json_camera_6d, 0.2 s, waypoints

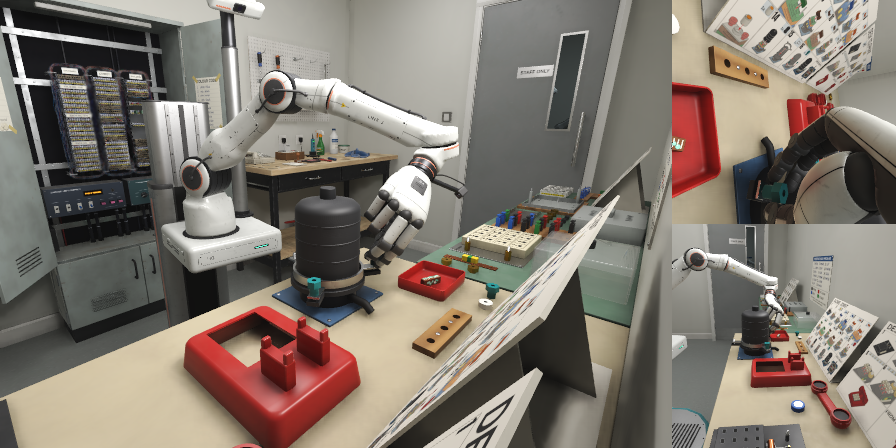R 88 60 751, -58 75 30, -12 29 -95, 23, tips 21 44 176, 35 89 179, 9 88 178, -14 58 85, -31 57 77. Base. Camera 361, 1 -96 -29
{"arm": {"position": [0.088, 0.060, 0.751], "rotation": [0.804, 0.588, 0.082, -0.116, 0.291, -0.950], "gripper": 0.023, "thumb": [0.021, 0.044, 0.176], "index": [0.035, 0.089, 0.179], "middle": [0.009, 0.088, 0.178], "ring": [-0.014, 0.058, 0.085], "little": [-0.031, 0.057, 0.077]}, "base": [0.000, 0.000, 0.000]}

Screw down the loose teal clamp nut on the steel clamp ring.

{"arm": {"position": [0.086, 0.059, 0.752], "rotation": [0.798, 0.514, 0.315, 0.187, 0.285, -0.940], "gripper": 0.031, "thumb": [0.021, 0.041, 0.176], "index": [0.034, 0.093, 0.178], "middle": [0.009, 0.093, 0.178], "ring": [-0.014, 0.057, 0.089], "little": [-0.030, 0.057, 0.079]}, "base": [0.000, 0.000, 0.000]}
